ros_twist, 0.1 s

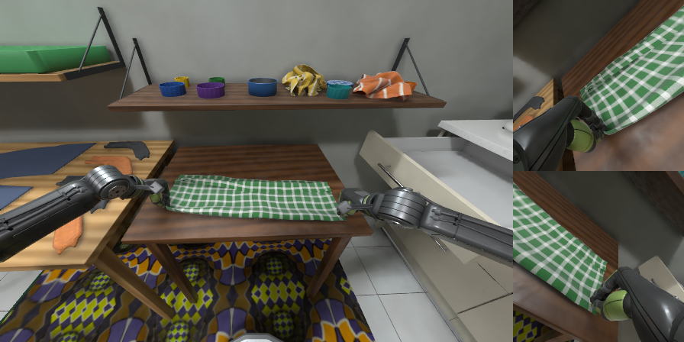R 466 -281 787, 13 0 -99, 99 0 13, 0, tips 15 44 124, 22 49 125, 7 49 125, -13 47 122, -27 49 109. L 512 325 777, 0 0 -100, -99 11 0, 0, tips 12 -44 122, 21 -51 126, 4 -52 125, -12 -47 122, -27 -49 109. Base. Head 0 38. Camera 107 0 1244, 79 0 -62, 0 -100 0

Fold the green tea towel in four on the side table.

right_twist: {linear: {x: 0.007, y: -0.003, z: 0.035}, angular: {x: 0.00, y: 0.00, z: 0.00}}
right_gripper: {position: 0.000}
right_thumb: {thumb_x: 0.000, thumb_y: 0.000, thumb_z: 0.000}
right_index: {index_x: 0.000, index_y: 0.000, index_z: 0.000}
right_middle: {middle_x: 0.000, middle_y: 0.000, middle_z: 0.000}
right_ring: {ring_x: 0.000, ring_y: 0.000, ring_z: 0.000}
right_little: {little_x: 0.000, little_y: 0.000, little_z: 0.000}
left_twist: {linear: {x: 0.001, y: 0.000, z: 0.036}, angular: {x: 0.00, y: 0.00, z: 0.00}}
left_gripper: {position: 0.000}
left_thumb: {thumb_x: 0.000, thumb_y: 0.000, thumb_z: 0.000}
left_index: {index_x: 0.000, index_y: 0.000, index_z: 0.000}
left_middle: {middle_x: 0.000, middle_y: 0.000, middle_z: 0.000}
left_ring: {ring_x: 0.000, ring_y: 0.000, ring_z: 0.000}
left_little: {little_x: 0.000, little_y: 0.000, little_z: 0.000}
cmd_vel: {linear: {x: 0.000, y: 0.000}, angular: {z: 0.00}}
head: {pan: 0.00, tilt: 0.00}
